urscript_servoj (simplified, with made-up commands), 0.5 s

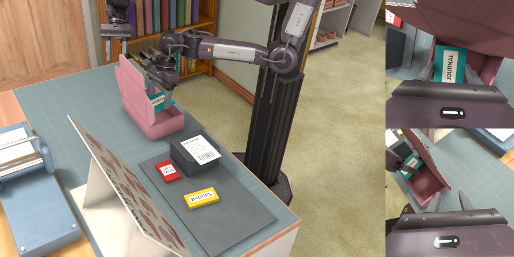R joints 20 34 -12 86 -73 -22 33, 547 -193 1042, 32 54 -78, 83 -55 -3, 44. L joints 13 4 -41 88 13 -86 41, 492 25 970, 25 6 -97, 22 -98 0, 74. Torso joints 945. Base. Camera 962 981 1711, -42 -65 -63, -85 52 4
right: servoj([0.3437, 0.5983, -0.2154, 1.4954, -1.2776, -0.3859, 0.5835])
right: rq_move(152)
left: servoj([0.2247, 0.0709, -0.7157, 1.5391, 0.2218, -1.5048, 0.7100])
left: rq_move(83)
set_torso([0.945])
set_base([0.000, 0.000, 0.0000])

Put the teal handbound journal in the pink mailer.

right: servoj([0.3425, 0.5973, -0.2162, 1.5002, -1.2774, -0.3889, 0.5868])
left: servoj([0.3030, -0.0680, -0.7819, 1.3398, 0.1560, -1.4170, 0.6613])
left: rq_move(89)
set_base([0.000, 0.000, 0.0004])
